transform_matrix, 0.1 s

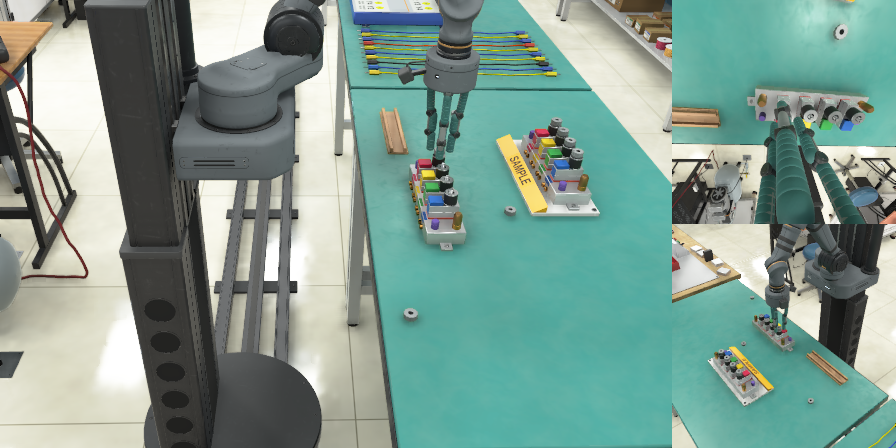R 453 105 101, -1 0 -100, 74 -67 0, 30. Base. Camera 165 -1079 759, 5 81 -58, 100 -5 3
matrix: 0.672 0.741 -0.006 0.453 0.741 -0.672 -0.003 0.105 -0.006 -0.002 -1.000 0.101; gripper: 0.030
base: 0.000 0.000 0.000

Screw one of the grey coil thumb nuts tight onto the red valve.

matrix: 0.211 0.977 -0.003 0.453 0.977 -0.211 -0.005 0.105 -0.006 -0.002 -1.000 0.101
